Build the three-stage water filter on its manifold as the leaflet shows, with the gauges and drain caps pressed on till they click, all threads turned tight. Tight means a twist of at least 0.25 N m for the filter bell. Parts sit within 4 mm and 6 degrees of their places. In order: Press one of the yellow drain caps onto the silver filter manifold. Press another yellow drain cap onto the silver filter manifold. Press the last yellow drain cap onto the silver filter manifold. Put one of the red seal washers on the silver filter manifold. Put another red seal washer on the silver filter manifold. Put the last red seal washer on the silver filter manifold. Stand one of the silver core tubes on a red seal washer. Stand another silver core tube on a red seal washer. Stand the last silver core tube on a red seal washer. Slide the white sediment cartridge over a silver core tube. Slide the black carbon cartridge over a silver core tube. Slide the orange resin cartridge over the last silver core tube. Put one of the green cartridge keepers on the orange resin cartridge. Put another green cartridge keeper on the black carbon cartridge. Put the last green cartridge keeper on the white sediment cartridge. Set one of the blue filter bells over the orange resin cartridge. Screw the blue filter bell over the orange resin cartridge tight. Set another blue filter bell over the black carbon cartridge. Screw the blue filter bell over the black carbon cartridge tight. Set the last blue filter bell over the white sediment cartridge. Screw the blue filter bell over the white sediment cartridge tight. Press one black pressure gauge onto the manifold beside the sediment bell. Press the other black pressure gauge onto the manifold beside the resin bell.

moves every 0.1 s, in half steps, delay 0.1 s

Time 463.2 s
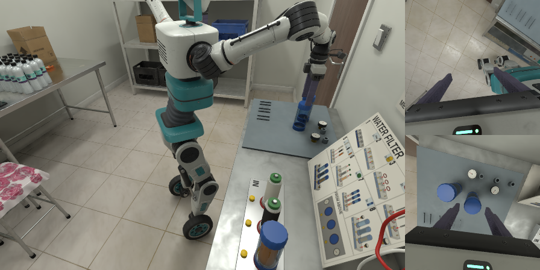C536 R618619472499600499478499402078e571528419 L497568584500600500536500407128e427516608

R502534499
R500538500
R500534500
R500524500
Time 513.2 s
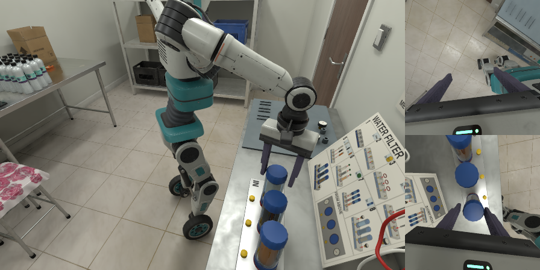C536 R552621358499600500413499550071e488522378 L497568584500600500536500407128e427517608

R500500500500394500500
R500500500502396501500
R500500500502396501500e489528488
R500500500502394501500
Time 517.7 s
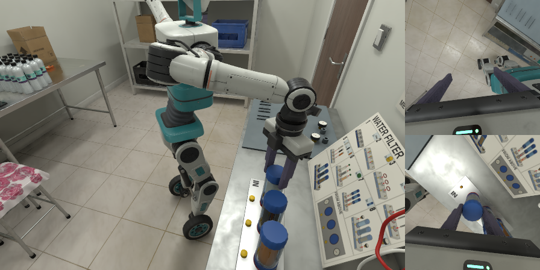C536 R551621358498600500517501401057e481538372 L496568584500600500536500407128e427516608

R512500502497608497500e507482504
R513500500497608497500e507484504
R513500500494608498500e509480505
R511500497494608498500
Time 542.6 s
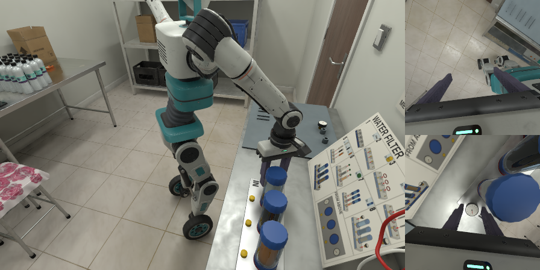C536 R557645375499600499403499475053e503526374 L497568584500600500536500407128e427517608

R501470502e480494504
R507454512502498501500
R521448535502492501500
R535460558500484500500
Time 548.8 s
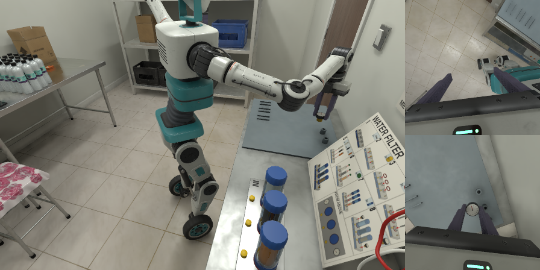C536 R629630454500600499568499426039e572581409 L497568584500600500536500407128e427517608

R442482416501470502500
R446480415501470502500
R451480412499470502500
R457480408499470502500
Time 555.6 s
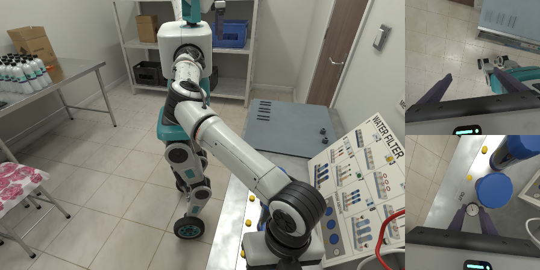C536 R532639296498600498600502509039e490558357 L522568572500600500507500400128e463517616

R500530500
R500526500
R498524501
R498522501
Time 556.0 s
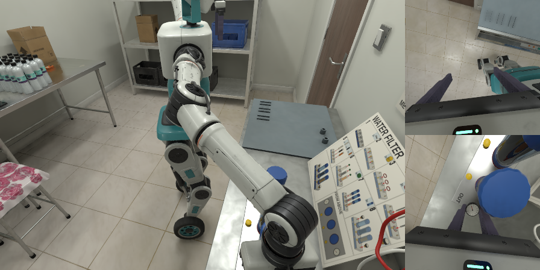C536 R533645296499600497600501509039e492559357 L522568572500600500507500400128e463517616

R498522501
R498524501
hold
hold
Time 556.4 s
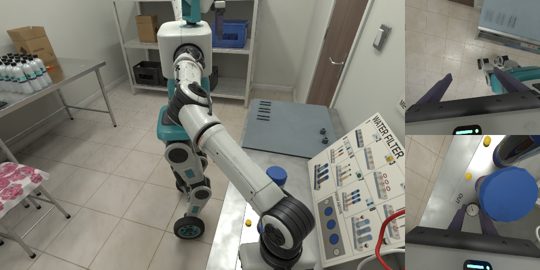C536 R533647296500600497600500508039e492559357 L522568573500600500507500400128e463516616

hold
R498514501
R498506501
R498498501
R498494501
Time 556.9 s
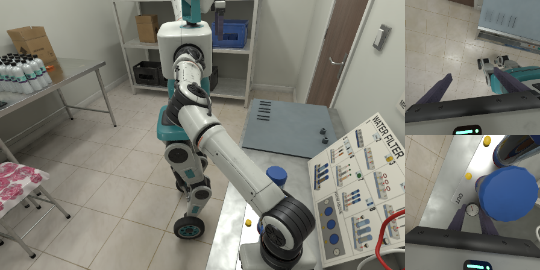C536 R533647296500600497600500508039e492559357 L522568572500600500507500400128e463517616

R498492501
hold
hold
R498492501501500502514
hold
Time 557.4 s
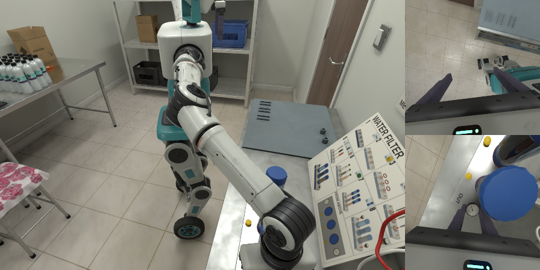C536 R533647296500600498600501508039e492559357 L522568572500600500507500400128e463517616

hold
hold
hold
R501504502
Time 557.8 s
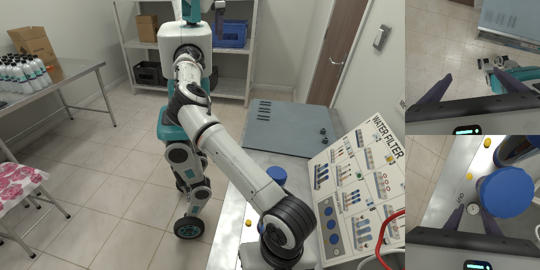C536 R532645296499600498600501508053e492559357 L522568572500600500507500400128e463516616

R501492502
R499468502
R498438501
R499414502
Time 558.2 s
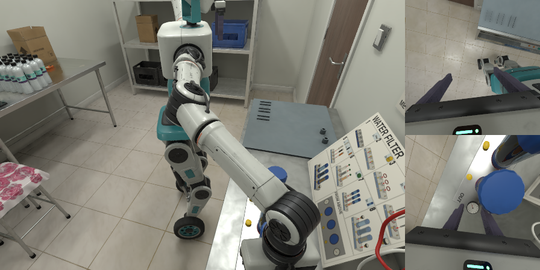C536 R532640296499600498600502508053e491558357 L522568572500600500507500400128e463517616

R496400505e477484501
R491396508
R484394510500500500540
R476398518500500500540
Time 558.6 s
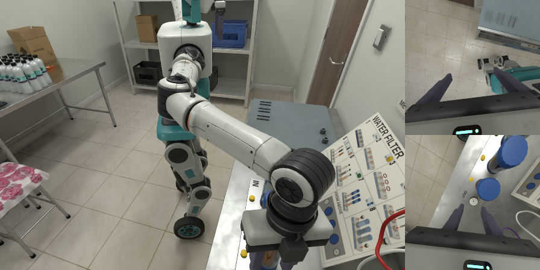C536 R531615298499600498600501509053e485552358 L522568572500600500507500400128e463516616

R465406527502500501540
R449418537502498501540
R434438547502500501540e421468520
R418464557504500501540e403476531
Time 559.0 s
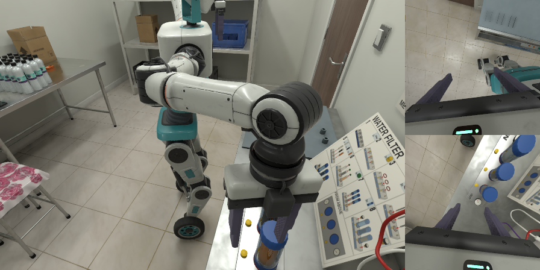C536 R520597305498600497600502509093e471544361 L522568572500600500507500400128e463517616

R416488558504500499535e402486535
R421500556504500499500
R438506546
R459510534504500501500
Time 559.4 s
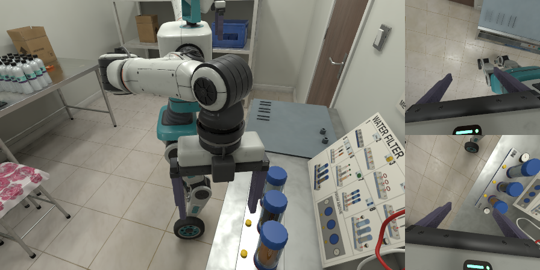C536 R504596316499600498600501509128e455542367 L522568572500600500507500400128e463516616

R476510518
R489506507
hold
hold
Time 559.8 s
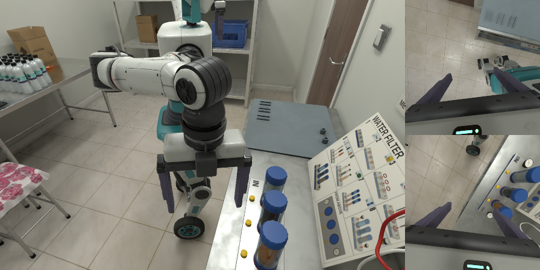C536 R500597319499600500600502509128e448542371 L522568572500600500507500400128e463517616

hold
hold
hold
hold
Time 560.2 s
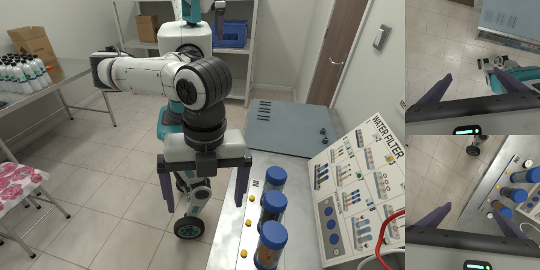C536 R500597319498600500600502509128e448542371 L522568572500600500507500400128e463517616

hold
hold
hold
hold
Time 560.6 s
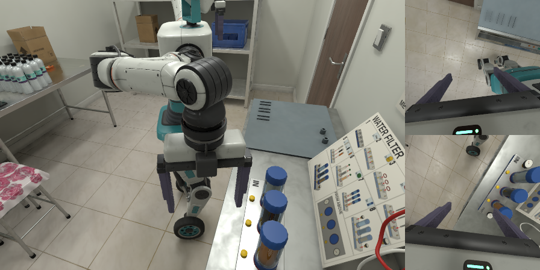C536 R500597319498600500600502509128e448542371 L522568572500600500507500400128e463517616

done
